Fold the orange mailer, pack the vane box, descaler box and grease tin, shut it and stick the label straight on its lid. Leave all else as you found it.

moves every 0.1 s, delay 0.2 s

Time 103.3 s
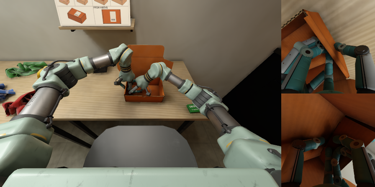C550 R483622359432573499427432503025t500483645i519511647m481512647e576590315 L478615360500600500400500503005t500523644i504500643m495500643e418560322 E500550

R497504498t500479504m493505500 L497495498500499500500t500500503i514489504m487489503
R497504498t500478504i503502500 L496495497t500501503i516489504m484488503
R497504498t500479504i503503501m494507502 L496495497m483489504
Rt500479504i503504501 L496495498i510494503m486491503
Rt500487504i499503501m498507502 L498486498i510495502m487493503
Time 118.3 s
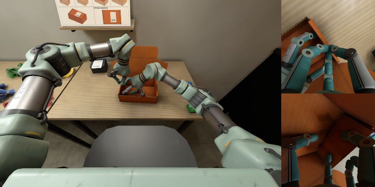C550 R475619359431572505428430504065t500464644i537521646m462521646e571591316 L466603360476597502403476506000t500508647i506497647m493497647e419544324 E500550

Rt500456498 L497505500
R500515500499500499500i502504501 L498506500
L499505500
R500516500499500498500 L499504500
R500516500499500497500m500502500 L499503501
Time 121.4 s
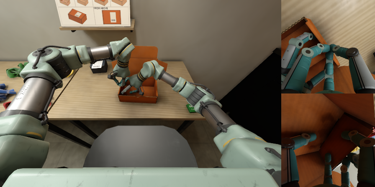C550 R474619360435576504424435504067t500461644i538521646m463521647e568588319 L465606360476597502403475506000t500511647i506501645m493501645e419547324 E500550

Rt500458499 Li497496500m503497500
Rm496512501
Ri502516501 Lt500496498m503496500
hold
Ri502516500
Rt500458498
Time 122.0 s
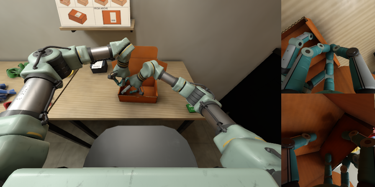C550 R473620360435576504424435504067t500462644i538521646m463521646e568588319 L465606361476597502403476506001t500512647i506501644m493502644e419547324 E500550

R497515500499501499500i502517500 L499511500
Rt500457498m496512501 L499513500i498495500
L498515500t500496498
Rm495512501 L498517500
R496515500 L497518499i497495501m502495501
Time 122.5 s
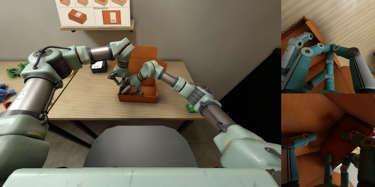C550 R473620360435576504424435504067t500462644i538521646m463521646e568588319 L465606361476597503403476506001t500512646i507502643m493502643e419547324 E500550

Rm495513501 L497520499t500496498
Ri502517501 L496522499t500496498i497494502
L496523499
Ri502518501
Lm501493503
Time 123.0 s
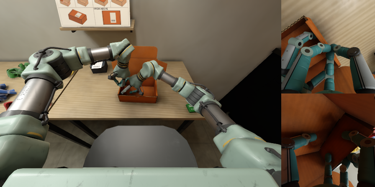C550 R473620361435576504424435504067t500462644i538521646m463521647e567588320 L465607361476597503403476506003t500513647i506504642m494504642e418548325 E500550

R496515500m494513500 Lt500495498i499492503
Lt500495498
Ri502518500 Lm500492503
hold
Li500491504
Lt500495498m499491504
hold
Li501491504
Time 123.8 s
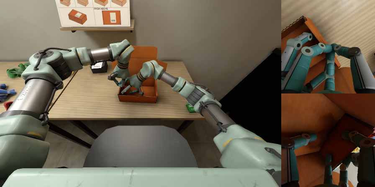C550 R473620361436576504424435504067t500462644i538522647m462522647e567588320 L465608362476597503403476506004t500514647i506505640m494505641e418548325 E500550

hold
Ri503517499
Rm494512500 Lm498491504
Li501491504
Li502491504
Rm493512501
hold
hold
Lm497491505
hold
Ri503517500
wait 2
Lm497492505
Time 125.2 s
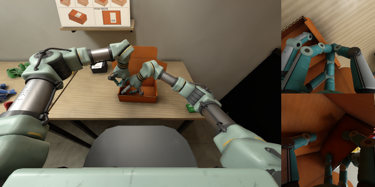C550 R473620361436577505423436504068t500462644i538522646m462522646e567588320 L465608362476597503403476506004t500514647i506505640m494505640e418549325 E500550

Li502492505
hold
hold
hold
Rm492511500
hold
hold
Ri503517501m492511501
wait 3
Ri503517500
hold
Lt500496498
hold
hold
Li502492505
Lt500495498
L497513499
L497504499
Ri504517499 L498496499
L498488499m497493504
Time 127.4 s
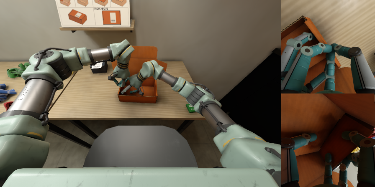C550 R473620361436577504424436504067t500462644i538522647m462522647e567588320 L465608361476597503403476506005t500515647i506505640m494505640e418548325 E500550

L501485498i502494503
L504486498
Rm491510500 L505492499t500491495i491505494m510504494
L503499499t500479486i476513480m525513480
L500505500t500472479i469518468m532518468
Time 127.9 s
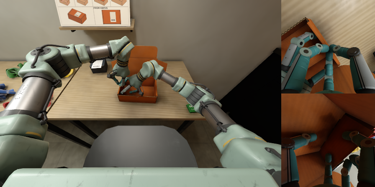C550 R473620360436576505424436504068t500463644i538523646m462522647e568588318 L465604360476597502403476507003t500511645i508498644m491498644e419545323 E500550

Ri504515500 L498508500t500478485i476514477m525514478
L497509500t500485491i483510486m518509486
Rm492509501 L497509500t500491495i490505493m511505493
Ri504515501 L497508500t500498499i497501499m504500499
L497508501t500502501i502498502m498497502
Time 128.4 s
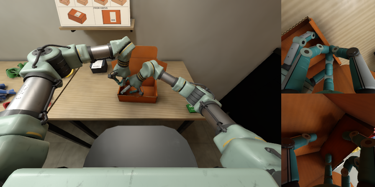C550 R473620360436576504424436504068t500463644i538523646m462523646e568588319 L466606360476597502403476506000t500508644i505499642m494499642e419546324 E500550

Ri504514501 L497508500i502498502
hold
Rm493509501
hold
Lm498497502
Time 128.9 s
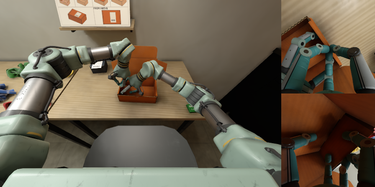C550 R473620360435576504424435504068t500462644i538523647m461522647e567588319 L466607360476597502403476506000t500511645i506499642m494499642e419547324 E500550

hold
hold
Ri504514501m494509501
Ri504513501 Lm498497502
Rm494508501 Lt500498499i502498502
hold
Ri505513500
Lt500498500
Rm495508500
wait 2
L496509500
L496511500
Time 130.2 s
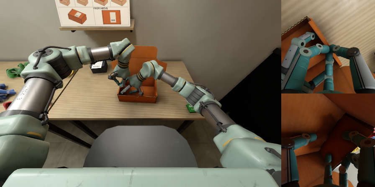C550 R473620360436576504424435504068t500462644i538523647m461522647e567588319 L466607360476597502403476506000t500511645i506499642m493499642e419547324 E500550

Ri505512501 L496514501
Rm496508501 L495516501m497498503
L494518501t500498499i502498503
L494519500
Ri505512500 L493521500t500494498i497499502m502499502
L492523500t500487494i489503497m510503497
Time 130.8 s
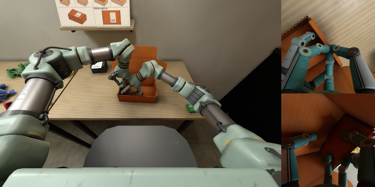C550 R473620361436576505424435504068t500462644i538522647m461522647e567588319 L466607361476597503403476506000t500511646i507500641m494500641e419548325 E500550

Rm497508500 L492523501t500491497i493500501m506500501
Lt500492498i494499502m504498502
Lt500491497i493500501m506499501
Ri505512500 Lt500491497i494499501m505498501
Rm498507500 Li493499501
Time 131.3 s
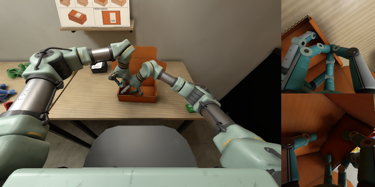C550 R473620361436576505424436504068t500462644i538522647m461522647e566588320 L466607361476597503403476506000t500511647i506501641m494502641e419548325 E500550

Lm506499501
Lt500491497i493500501
Li494500501m505499501
Lt500490496i493500500m506499500
Ri505511500m499507500
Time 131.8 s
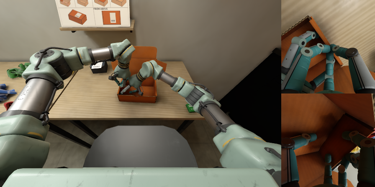C550 R473620361436576505424436504069t500462644i538522647m461522647e566588320 L466607361476597504403476506000t500511647i506501642m494502642e419548325 E500550

R499510499t500455498i506512500m498508500 L491518500t500492497i495499501m504499501
R501500498 L491509500t500502498i504494503m496494503
R511493498499500502500m498508501 L491498500t500512499i514488504m486488504
R525487499499500505500 L491488500t500516499i517486504m483486504
R539481498t500485502i486494498m514493498 L497481500499500497500t500513500i520486505m480486505
R549471497499500502500t500516499i467477489m532478489 L507480498499500493500i519489504m481489504
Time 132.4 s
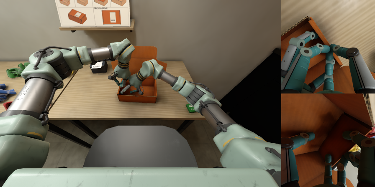C550 R474617360435576504424435504080t500452646i541526647m460526647e570587319 L465607360476597502403476507007t500517646i507496642m493496642e419546323 E500550

R554460494500499498500t500537493i454467477m544470477 L516481498499500488500i510495501m490494501
R553450491502498496500t500541489i467477480m532479480 L520485497499499485500i501500500m499500500
R553451485504495494500t500494501i525513508m474514508 L520487498499499484500i497502500m503502500
R553456479506492493500i531519513m468520513 L519489499499499483500
R553463477509488493500i531520512m469520512 L522491499501500482500i497502500
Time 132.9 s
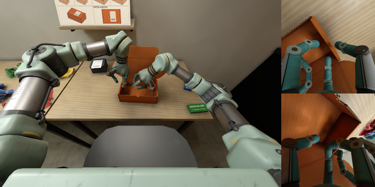C550 R492605358435576504424435503005t500479639i506501632m494501632e587579315 L469601359487599501401487506042t500526646i526485647m474485647e416546321 E500550

R553470479511485494500i515509503 L528496496503499480500m501501500
R551478485513483495500t500498500 L533501494506499478500
R549485491514482497500 L537506492507499477500
R546491497515481498500 L532517494507499481500
R545494500516481499500 L522533497505499487500
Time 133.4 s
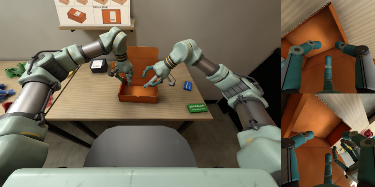C550 R513592351440580505421442482073t500455647i538522646m462522647e603568310 L480599359512599504401512506037t500527646i523487647m476487647e413555321 E500550

R545495502516480500500 L512547499e502547493
R545496502516480500500 L506556501
R545496502517480500500 L503554500
R544496502517481500500 L500546500
R538498509517481500500 L497536499
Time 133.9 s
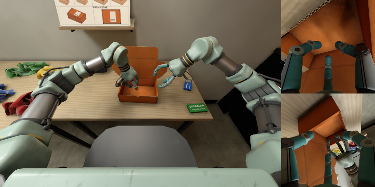C550 R530590351440580506429450451073t500455647i539522646m462522647e615566301 L488613358526596509404526506037t500527646i523487647m477487647e413572318 E500550

R527501520516481500500 L495530498
R516505532516480500500 L494522498
R509507539516480500500 L496518497
R503508540515481500500 Lt500507504
R496507536513484500500 Lt500511506
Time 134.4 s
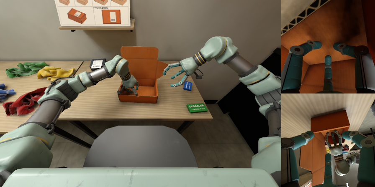C550 R542591359437578507445463425073t500455647i539522646m462522647e617564300 L487624360526596510404526506033t500519643i523487647m477487647e412578317 E500550

R484506527510489500500 Lt500513507
R470504518 Lt500515507
R468503510 Lt500517508i501501500
R476501505 Lt500519508
R487500502501500500500 Lt500521509
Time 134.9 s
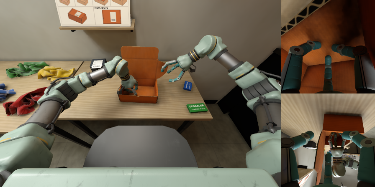C550 R538593370436576507460474412073t500455647i539522646m462522647e609565307 L486624360526596510403525506032t500518642i523486647m477487647e412578317 E500550

Lt500523509
Lt500524509
R500500500 L501515497t500526508
Lt500526508
Lt500527507
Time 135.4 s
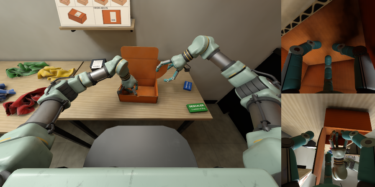C550 R533593371436576508460475412073t500455647i539522646m462522647e607565309 L487624360526596511403525506033t500520644i523487647m477487647e412578317 E500550

Lt500528507
R499501502 Lt500529507
Lt500529507
Lt500529507
Lt500529507
Lt500530507
hold
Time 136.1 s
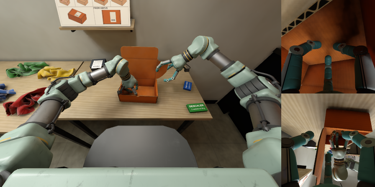C550 R533594372436576508460475412073t500455647i539522646m462522647e606565309 L487624360525596511403525506035t500522645i523487647m477487647e412577317 E500550

Lt500530506
Lt500531506
R498497500500499499500
R496494499499498499500
R495494494500498499500
R495496488500499499500
R496498482502500498500 Lt500530507
R496500478503502496500
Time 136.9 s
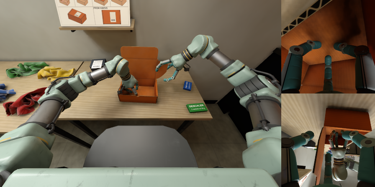C550 R532593371436577506461475411073t500455647i539522646m462522647e606564309 L487624360526596511403525506035t500523644i523487647m477487647e413577317 E500550

R492501475505504494500 Lt500531507
R486503474506506492500
R476503474507508491500
R466503475506511491500
R458503481507513491500t500504499
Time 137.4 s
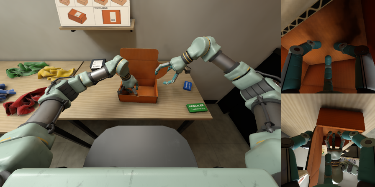C550 R530593363442580514456483412075t500453647i539522646m462522647e611565306 L487624360526596511403525506035t500523644i523487647m477487647e412577317 E500550

R452503488507514490500
R451503500506515491500t500507499
R452502510505516492500
R457502519505517494500t500507500
R463501525504516496500
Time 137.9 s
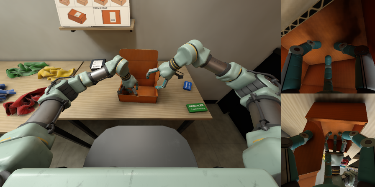C550 R516595358457585530439497421075t500452646i539522646m462522647e601563313 L487623360525596511403525506036t500523644i523487647m477487647e412577318 E500550

R473501527505515498500
R481501527505512500500
R489501520505508500500
R494500511502504500500t500499500
R495498493497504501500t500497500
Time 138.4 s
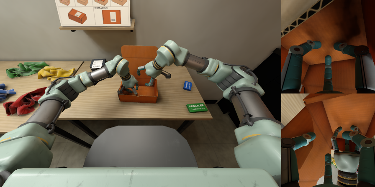C550 R505596367467584543425504434070t500459646i539522646m462522647e588562320 L487624360526596511403525506035t500523644i523487647m477487647e413577318 E500550

R494496476491506502500t500496500
R491495462486508503500t500496501
R491495456484508503500t500497501
R493496465487506502500t500498501
R496497479
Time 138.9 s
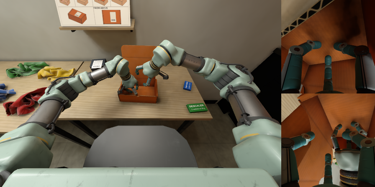C550 R503595361469587539420498441073t500456647i539522646m462522647e586560321 L487624360526596511403525506035t500523644i523487647m477487647e413577317 E500550

Rt500499500
Rt500500499
hold
hold
hold
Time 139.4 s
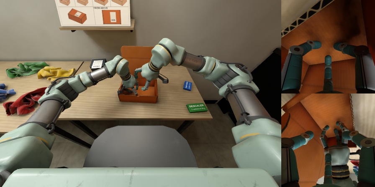C550 R502594354469590532417491445074t500454647i539522646m462522647e586560321 L487624360526596511403525506035t500523644i523487647m477487647e413577317 E500550

hold
hold
R507502500t500501500i499499500m501499500 L504507498t500533507i501499500m499499500
R514505500499501501500t500510500i491495500m509495500 L510495499t500543504i508495500m492495500
R514507502495506501500t500512500i490494500m510494500 L511476499t500553500i515491500m485491500
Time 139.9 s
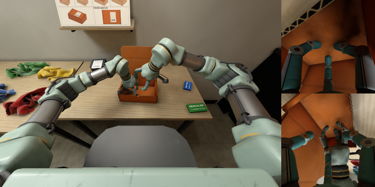C550 R502594354469590532417491444073t500455646i538522646m462522647e586560321 L487623360526596511403525506036t500524645i524487647m476487647e413577318 E500550

R508506504491512502500t500512500i490494500m510494500 L507459500t500552496
R500505505488518502500t500511500i490494500m510494500 L501443499i509494500
R495504504486520502500t500507498i490494497m510494497 L498433496500501498500t500491500
R495504504486521502500t500519493i476486489m525486488 L486439488502506495500t500472503
R496505505485521502500t500502500i499499500m501499500 L473453481505511491500t500470503
